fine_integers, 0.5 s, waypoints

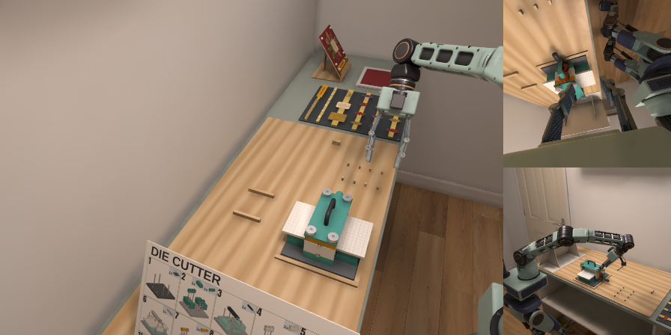R 363 -378 1034, -1 62 -79, -100 -1 1, 60. Base. Camera 343 437 1657, 35 -67 -65, -90 -43 -4
36299,-37762,103413,-18452,18411,6507,6010,0,0,0

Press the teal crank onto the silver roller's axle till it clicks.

done
